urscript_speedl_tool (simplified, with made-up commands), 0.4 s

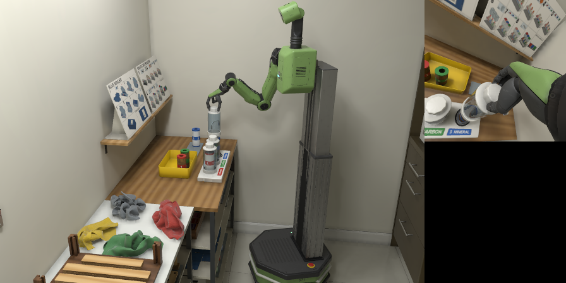R 7 793 2576, -1 100 0, -89 -1 45, 41, tips 15 18 124, 24 74 125, 6 74 125, -10 43 56. Base. Camera 1141, 0 37 93, 100 1 0

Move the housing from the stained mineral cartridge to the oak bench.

speedl(in_tool([0.143, 0.030, -0.119, 0.01, 0.00, -0.49]), a=5)
rq_move(184)
set_thumb([0.000, 0.000, 0.000])
set_index([0.000, 0.000, 0.000])
set_middle([0.000, 0.000, 0.000])
set_ring([0.000, 0.000, 0.000])
set_base([0.000, 0.000, 0.000])
